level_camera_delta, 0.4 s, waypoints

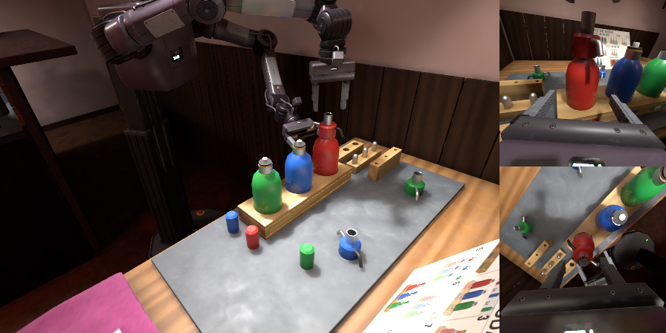R 201 305 782, 0 100 -2, -100 0 1, 67. L 174 465 844, 37 21 -91, -93 0 -38, 104. Base. Camera 585, -4 53 85, 100 8 0

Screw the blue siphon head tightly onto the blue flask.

R489496462487470498483 L438495484500501499500 B500500500
